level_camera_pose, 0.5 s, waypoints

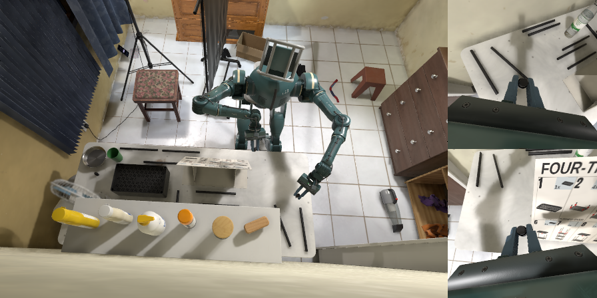R 206 1343 570, 8 81 -58, -98 -4 -19, 18. L 427 1348 298, -44 77 -47, -74 -1 68, 18. Base. Camera 1582, 2 92 39, 100 -2 0
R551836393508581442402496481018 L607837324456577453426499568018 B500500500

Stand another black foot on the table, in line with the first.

R551836393508581442402496481000 L607837324456577453426499568000 B499514500
